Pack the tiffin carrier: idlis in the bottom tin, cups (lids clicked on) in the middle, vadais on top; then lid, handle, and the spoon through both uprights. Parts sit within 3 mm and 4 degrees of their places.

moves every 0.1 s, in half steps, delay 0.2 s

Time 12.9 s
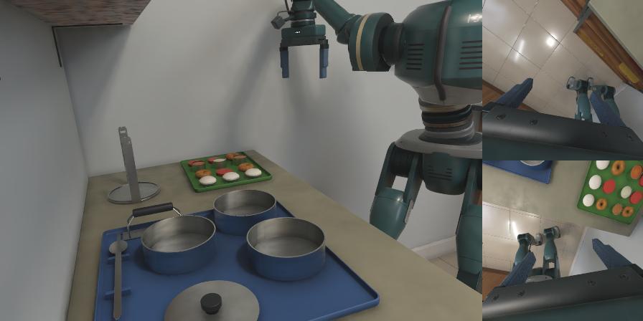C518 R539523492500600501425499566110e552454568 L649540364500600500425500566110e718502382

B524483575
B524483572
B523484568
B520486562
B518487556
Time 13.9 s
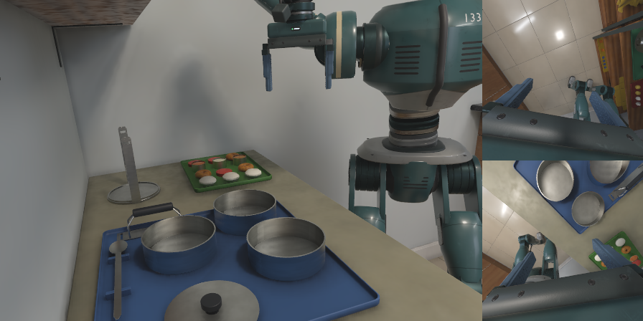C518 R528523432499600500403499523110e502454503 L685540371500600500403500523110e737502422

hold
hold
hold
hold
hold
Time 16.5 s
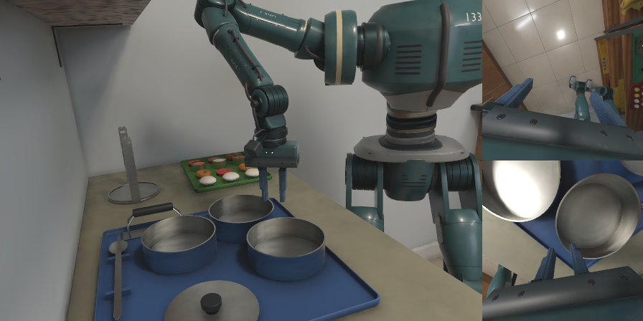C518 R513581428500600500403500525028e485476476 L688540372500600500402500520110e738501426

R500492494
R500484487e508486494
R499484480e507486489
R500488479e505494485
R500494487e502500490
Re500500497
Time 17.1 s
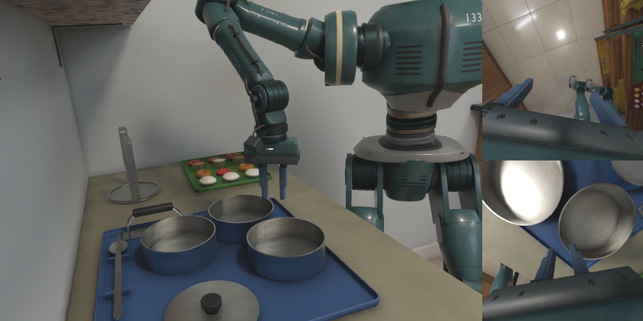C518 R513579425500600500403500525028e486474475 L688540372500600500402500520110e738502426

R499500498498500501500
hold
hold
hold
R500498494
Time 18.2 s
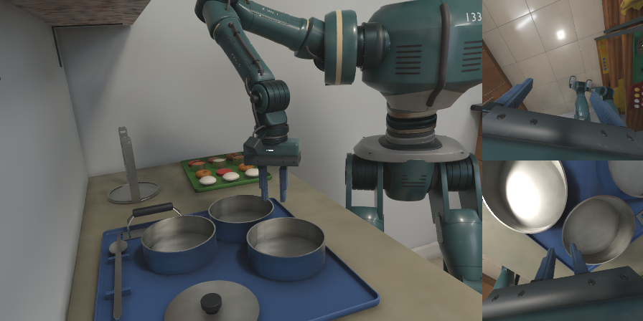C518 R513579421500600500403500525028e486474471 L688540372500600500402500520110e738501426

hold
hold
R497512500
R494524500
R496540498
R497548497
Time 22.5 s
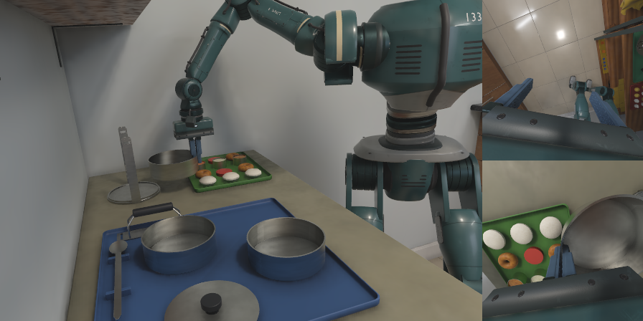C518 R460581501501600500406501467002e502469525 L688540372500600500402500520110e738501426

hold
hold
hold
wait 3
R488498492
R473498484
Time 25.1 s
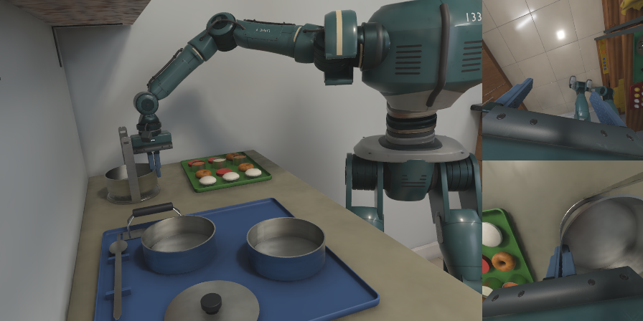C518 R431588493500600500407500464003e488488515 L688540372500600500402500520110e738501426

R501512502
R500510500
hold
hold
hold
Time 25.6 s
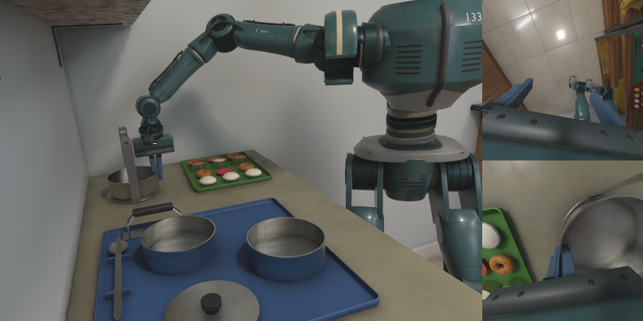C518 R432590494500600500407500464003e487489515 L688540372500600500402500520110e738501426

hold
R499498498
R497496497
R496496495
R496498495
R497502497
R499506498
R500508500
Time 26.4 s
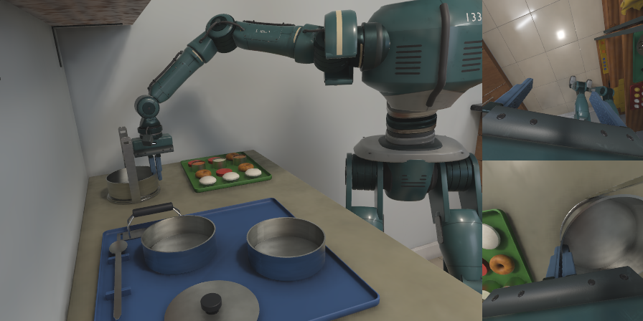C518 R431590493500600500407500464003e487490514 L688540372500600500402500520110e738501426

R500508500
hold
hold
hold
hold
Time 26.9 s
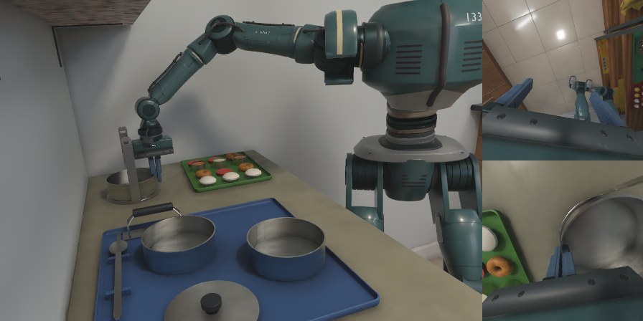C518 R431591493500600500407500464003e487490514 L688540372500600500402500520110e738501426

hold
R500500500500500500500
hold
hold
hold
R500500500500500500513
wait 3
R500494500
R500480500501500502500
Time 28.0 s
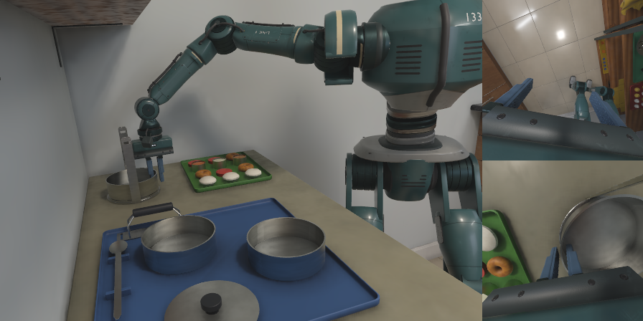C518 R431591493500600499407500464016e487490514 L688540372500600500402500520110e738501426

R501464502
R503444500500502500500
R514440501499506498540
R541454505496516498540
R569474507492526496540
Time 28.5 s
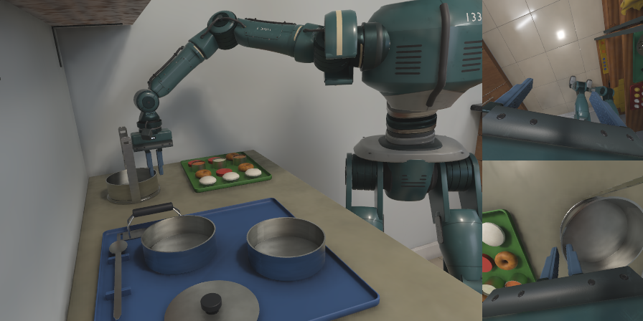C518 R431584493500600500407500464016e489486516 L688540372500600500402500520110e738501426

R592490509489532496532
R601502511489536499500
R605508513489536499500
R605510513489536499500e545452519
R604512511489536499500e542454512
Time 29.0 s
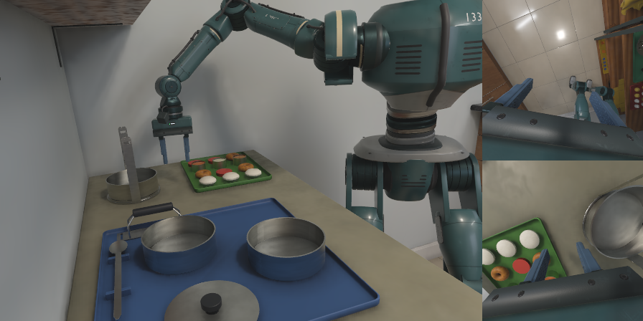C518 R450578495500600493401499487057e500473526 L688540372500600500402500520110e738501426

R603516513489536499500e536460506
R598522511489534499500
R586524511490530501500
R556526507493522501500
R529524504496514501500
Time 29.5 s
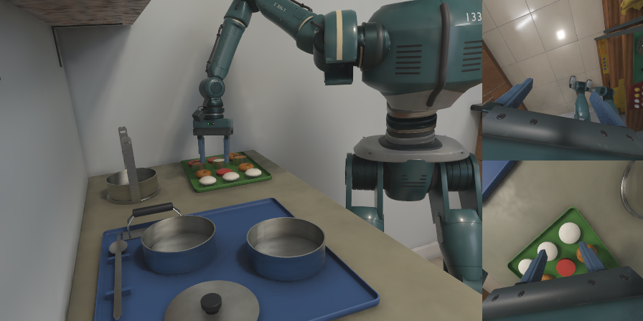C518 R478581497496599483402500520062e510462528 L688540372500600500402500520110e738501426

R513514502
hold
hold
hold
R499500498
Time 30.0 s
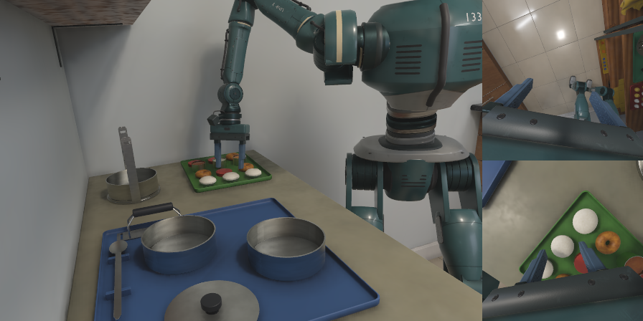C518 R486586498493598480405500532062e509461526 L688540372500600500402500520110e738501426

hold
hold
R500518497
R500536494
R500544497
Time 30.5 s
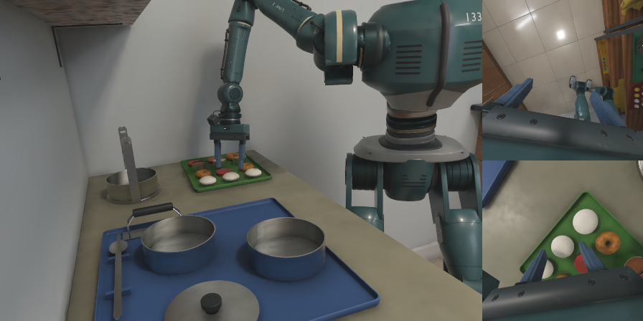C518 R486586498493598480405500532062e509461526 L688540372500600500402500520110e738501426

R500540500
R500524500
R500508500
hold
hold
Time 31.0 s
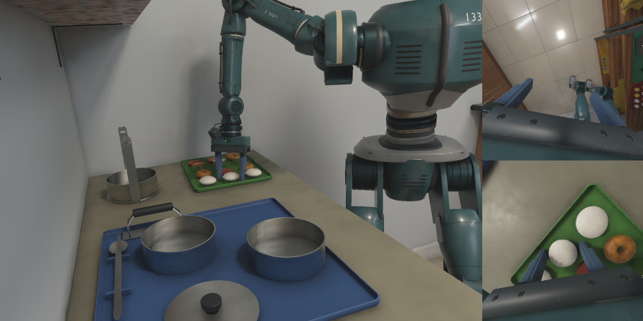C518 R486595497493598480405500532062e501468522 L688540372500600500402500520110e738501426

R500500500500500500485
hold
hold
hold
R500490500
R500472500
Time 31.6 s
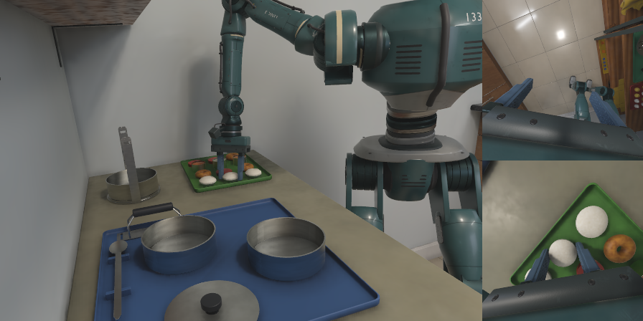C518 R486595497493598480405500532050e500468522 L688540372500600500402500520110e738501426

R489448496500508500500
R469426492500520500500
R443424488500530500500e541458505
R415440483500534500500
R398460479500536500500
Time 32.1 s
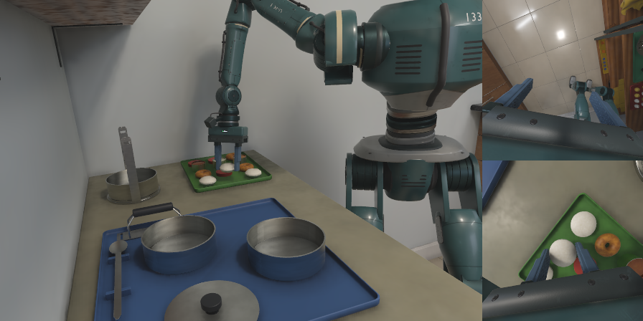C518 R483585497492598481407500538049e508461525 L688540372500600500402500520110e738501426

R391474477498536501500
R388482477498536501500
R388484477498536501500e458522462
R388484477498536501500e457528465
R390484478500536500500e458536472
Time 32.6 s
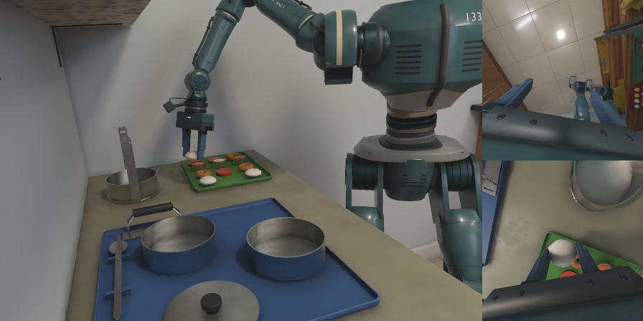C518 R457574492487598485424500565049e505460520 L688540372500600500402500520110e738501426

R390484478500536500500
R390484478500536503500
R390484478500536503500
R393484478501534502500
R408486481501530502500
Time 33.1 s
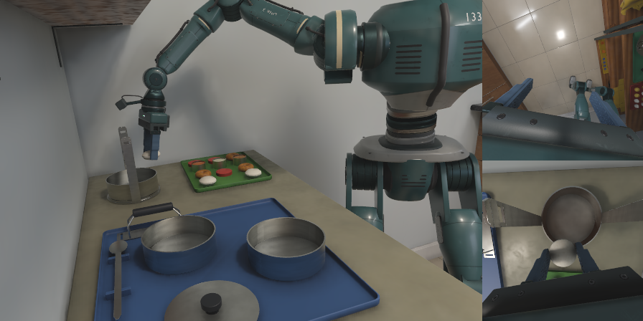C518 R427570487483598490450500587049e493470511 L688540372500600500402500520110e738501426

R432490487500522503500
R458492494500512503500
hold
hold
hold
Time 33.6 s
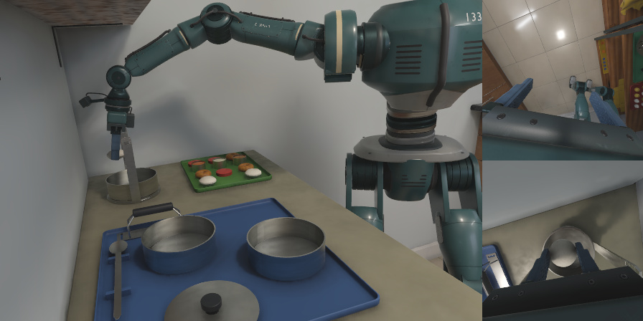C518 R407567483481598494471500596049e484484502 L688540372500600500402500520110e738501426

hold
hold
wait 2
R498518501
R497540503
R497566500
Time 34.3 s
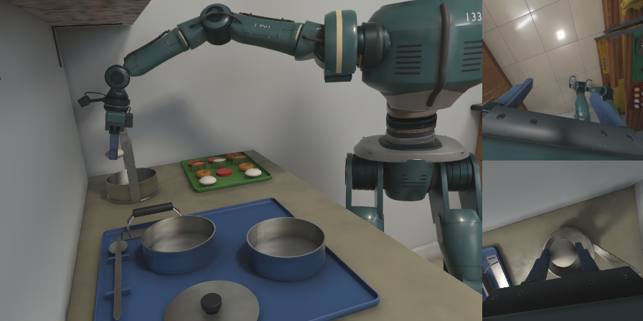C518 R406567483480598495471499596049e484484502 L688540372500600500402500520110e738501426

R497580500
R500586500
R500578500
R501560502
R498540501
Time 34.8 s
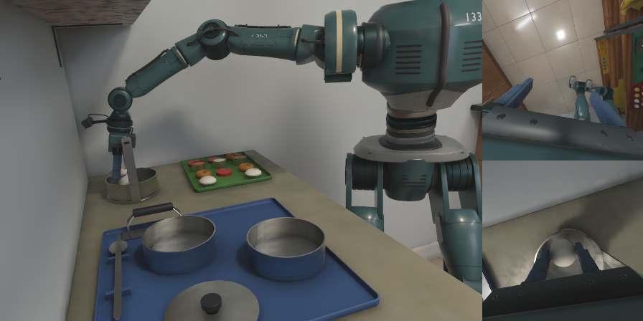C518 R405584483480598494471500596049e481495500 L688540372500600500402500520110e738501426

R500520500
hold
hold
hold
hold
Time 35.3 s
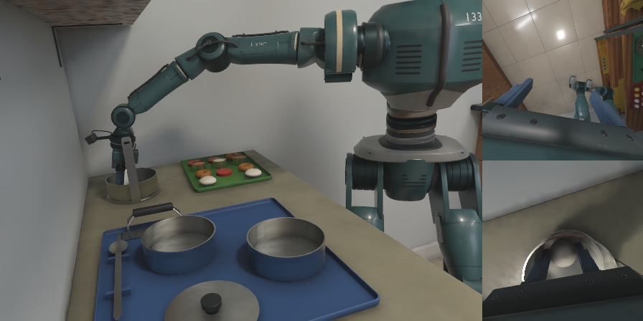C518 R405593483480598494471500596049e481502498 L688540372500600500402500520110e738501426

R500502500500500500509
hold
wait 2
R500490500
R500474500
R500448500
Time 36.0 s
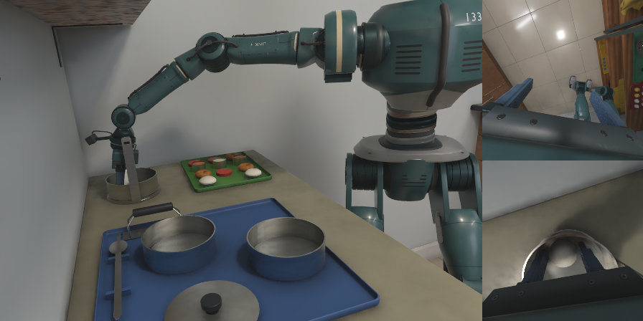C518 R406593483480598494471500596058e481502498 L688540372500600500402500520110e738501426

R500418500
R500402500e512432511
R500400500
R507418499499492498500
R521448500499474498500
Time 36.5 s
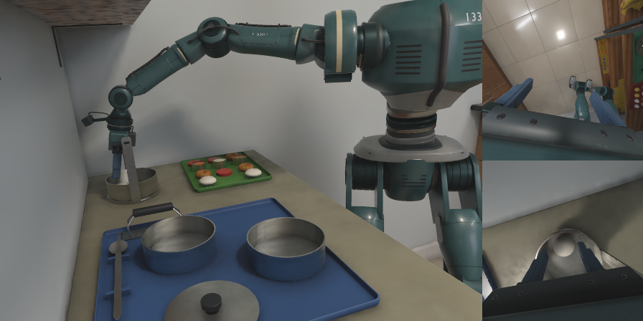C518 R406577483479598494472499596058e482490501 L688540372500600500402500520110e738501426

R539478506502456499504
R557498509502442499500
R567508508500436500500
R570514509499434498500
R569518510500434497500
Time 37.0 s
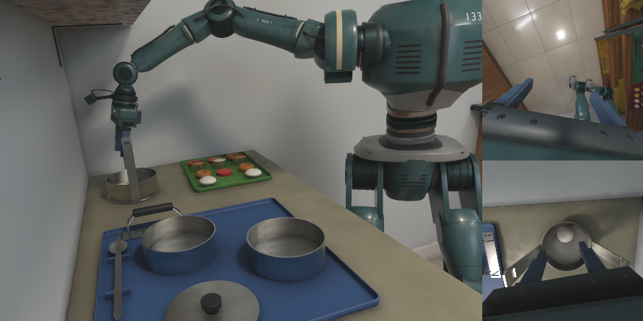C518 R413565484482598489445499584062e488478508 L688540372500600500402500520110e738501426

R569522510502434499500e524492537
R570522511502434499500e521494534
R570522511502434499500e523498536
R570520511502434499500e520502536
R570522511500434497500e520504533
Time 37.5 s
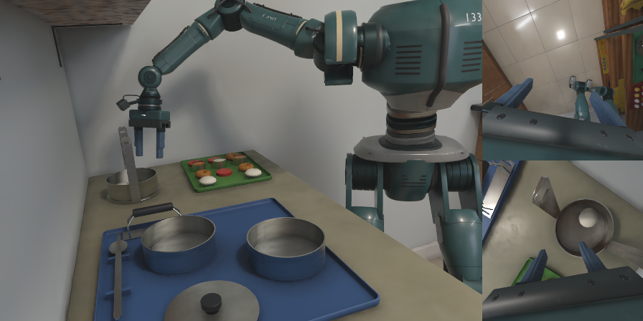C518 R432570486492598481407500537062e495475519 L688540372500600500402500520110e738501426

R570522511500434497500
R570524511500434500500
R568522513500434500500
R568524513502434499500
R566528512502434499500
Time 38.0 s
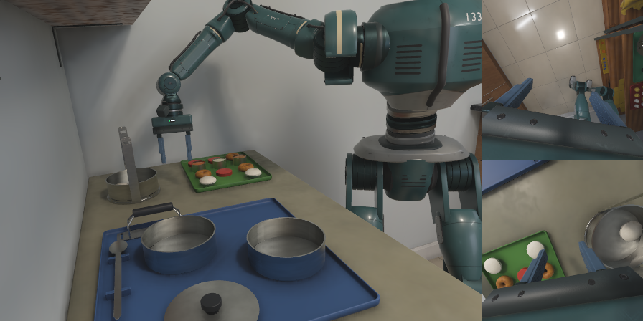C518 R451576489504598480403500478062e500476528 L688540372500600500402500520110e738501426

R563532512502436499500
R550530510500444497500e500506503
R531526508499460498500
R514520504500476500500
hold
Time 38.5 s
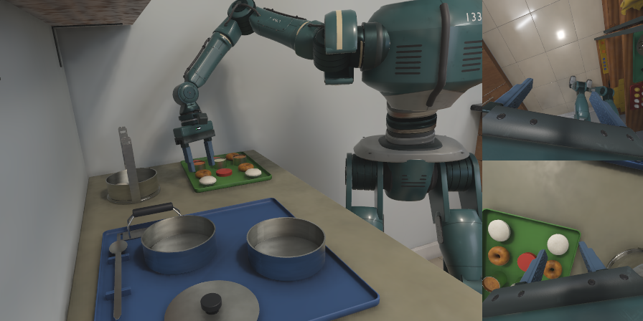C518 R468584492516598486434500425062e503478532 L688540372500600500402500520110e738501426

hold
R500500500
hold
hold
R503516503
R502534506
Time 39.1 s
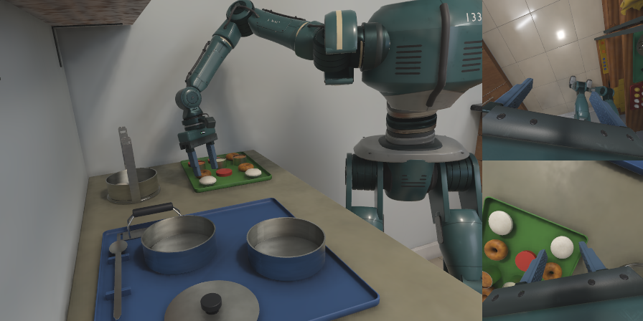C518 R469586492516598487439500421062e502479532 L688540372500600500402500520110e738501426

R501542504
R501540502
R500524500
R500508500
hold
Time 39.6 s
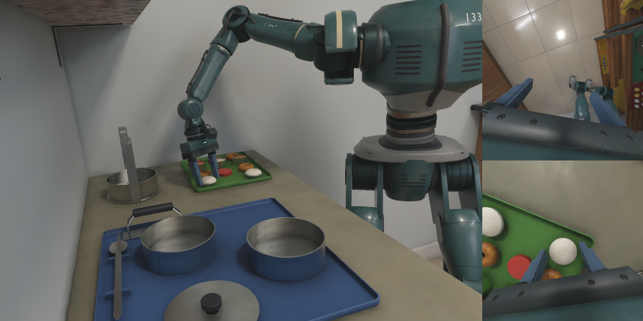C518 R469594493517598487439500421062e499483531 L688540372500600500402500520110e738501426

hold
R500500500500500500486
hold
hold
hold
R500490500
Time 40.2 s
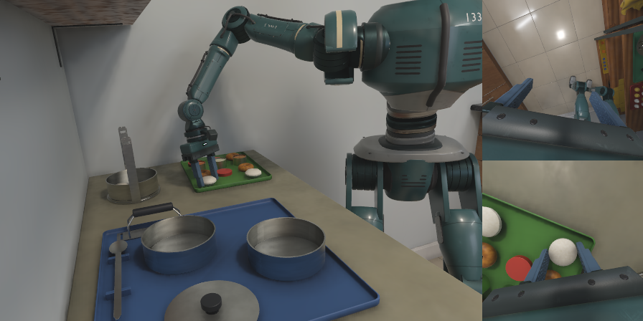C518 R469594493516598487439500421051e499484530 L688540372500600500402500520110e738501426

R500476500
R493454498500498500500
R479432494500496500500
R457424487500494500500
R432434482500492500500
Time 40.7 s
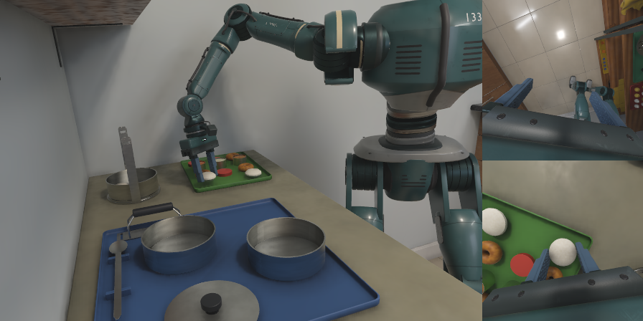C518 R469589493516598487439500421049e501481531 L688540372500600500402500520110e738501426

R416452475499492498500
R406466472499492498500
R403474472500492500500
R403476472500492500500
R403476472500492500500
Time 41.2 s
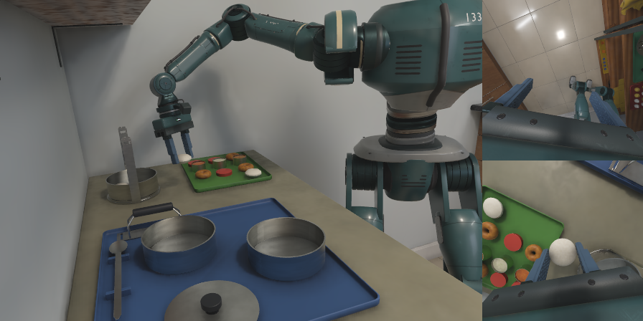C518 R451574488518598488445500417049e497483528 L688540372500600500402500520110e738501426

R404478474501492502500
R418482478501492502500
R442488484
R467494492
hold
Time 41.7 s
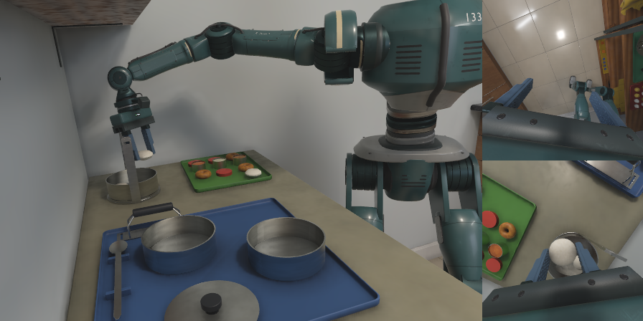C518 R426568481519598490451500413049e485496510 L688540372500600500402500520110e738501426

hold
hold
hold
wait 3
R500518500
R501538502500498500500
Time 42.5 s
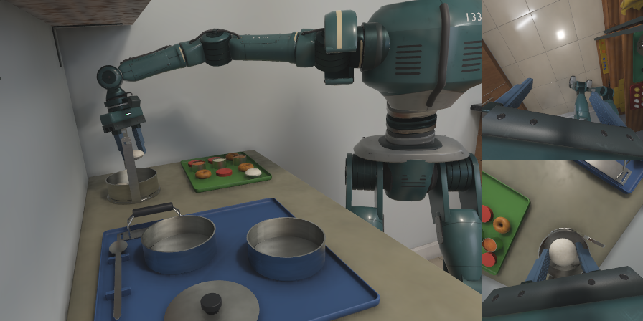C518 R422567480518598490451500413049e483499506 L688540372500600500402500520110e738501426

R501560502
R500574503
R500582500
R497578500
R497560500
